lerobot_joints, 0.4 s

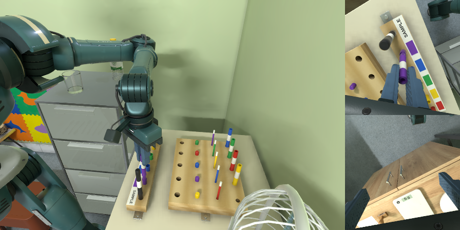R joints -7 118 34 124 128 -94 45, 306 -295 312, 0 0 -100, 0 100 0, 110. L joints 78 61 -83 128 -97 90 -47, 354 223 93, 0 0 -100, -92 40 0, 12. Torso joints 394. Base. Camera 568 -106 483, -31 78 -54, 93 38 2
{"right_j1.pos": -6.7, "right_j2.pos": 118.4, "right_j3.pos": 34.0, "right_j4.pos": 123.8, "right_j5.pos": 127.7, "right_j6.pos": -93.5, "right_j7.pos": 45.5, "right_grip.pos": 100, "left_j1.pos": 77.7, "left_j2.pos": 60.7, "left_j3.pos": -83.2, "left_j4.pos": 127.6, "left_j5.pos": -97.4, "left_j6.pos": 90.5, "left_j7.pos": -46.9, "left_grip.pos": 11, "t1.pos": 393.8, "forward.pos": 0.0, "left.pos": 0.0, "turn_left.pos": 0.0}

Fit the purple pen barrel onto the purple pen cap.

{"right_j1.pos": -7.0, "right_j2.pos": 118.8, "right_j3.pos": 34.2, "right_j4.pos": 123.4, "right_j5.pos": 127.9, "right_j6.pos": -93.5, "right_j7.pos": 45.3, "right_grip.pos": 100, "left_j1.pos": 76.2, "left_j2.pos": 60.5, "left_j3.pos": -87.2, "left_j4.pos": 126.6, "left_j5.pos": -101.1, "left_j6.pos": 86.5, "left_j7.pos": -47.1, "left_grip.pos": 0, "t1.pos": 392.0, "forward.pos": 0.0, "left.pos": -0.2, "turn_left.pos": 0.0}
